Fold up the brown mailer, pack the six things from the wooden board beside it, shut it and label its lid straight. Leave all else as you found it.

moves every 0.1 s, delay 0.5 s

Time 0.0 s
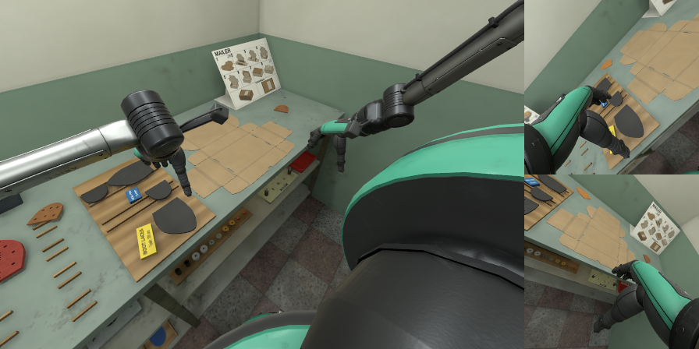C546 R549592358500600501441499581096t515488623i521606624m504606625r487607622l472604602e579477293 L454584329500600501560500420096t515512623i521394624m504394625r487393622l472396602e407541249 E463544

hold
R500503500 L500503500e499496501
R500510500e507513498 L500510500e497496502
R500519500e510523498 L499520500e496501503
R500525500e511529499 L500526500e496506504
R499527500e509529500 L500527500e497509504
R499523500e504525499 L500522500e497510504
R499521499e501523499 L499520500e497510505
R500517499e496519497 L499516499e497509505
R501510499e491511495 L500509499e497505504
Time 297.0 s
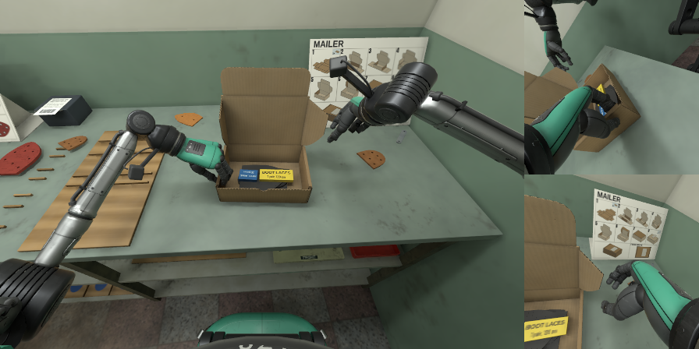C550 R550579351464591519546499589032t515524624i524571625m506570625r490540566l478539559e619552261 L471607336519597513402518513003t518460623i526441625m510442624r490457556l478458551e411587262 E500543

R504501512502492517500e501500497
R505502513502492517500
R505502513502492517500
R504502513502492517500
R502501509502494513500
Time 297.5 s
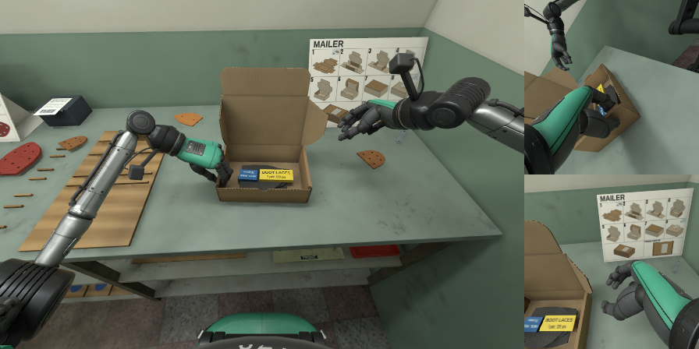C550 R554578354436575514530508595031t515524624i524570625m506570625r490540566l478539559e624549252 L471607336519597513402518513003t518460623i526441625m510442624r490457556l478458551e411587262 E500543

R501500505501497507500
hold
hold
R497500502500499500500
R488501511500496500500
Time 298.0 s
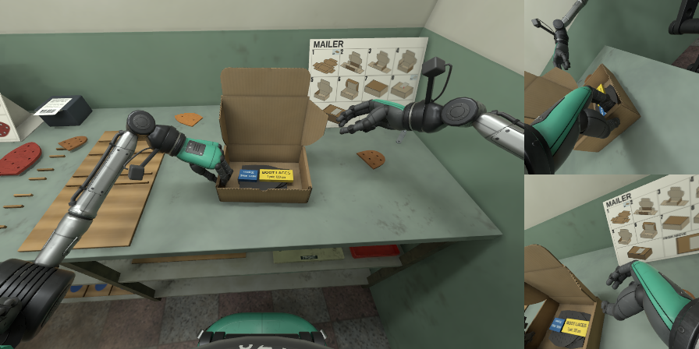C550 R556578360415553505513510599031t515524624i524570625m506570625r490540566l478539559e622554253 L471607336519597513402518513003t518460623i526441625m510442624r490457556l478458551e411587262 E500543

R479501520500494500500
R471501520500494500500
R469500514500496499500
R471499502500498499500
R474499493500499500500 Li494521491m495517491
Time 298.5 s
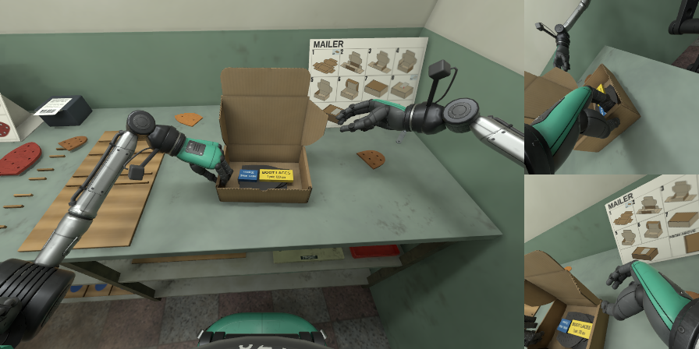C550 R555578361413550503510510599031t515524624i524570625m506570625r490540566l478539559e620556256 L471607336519597513402518513003t518460623i526441625m510442624r490457556l478458551e411587262 E500543

R474499493e499498503
R471500497
R470499501t502499500
R472500501
R482500501t503499501
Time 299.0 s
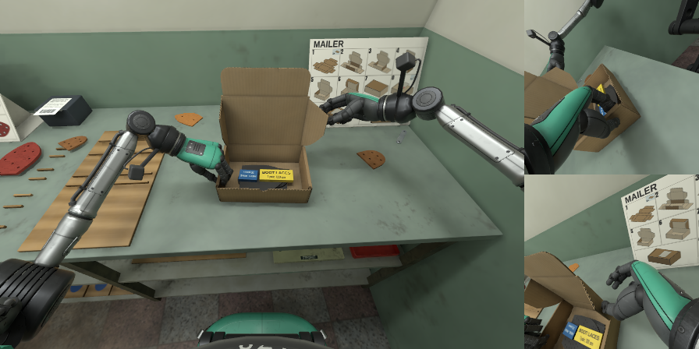C550 R541578366414550496502510599031t514524624i524570625m506570625r490540566l478539559e613560265 L471607336519597513402518513003t518460623i526441625m510442624r490457556l478458551e411587262 E500543

Rt503499501
R499500501
hold
R498501501t501501500i500498500m500498500
R493501505i500496500m500496500
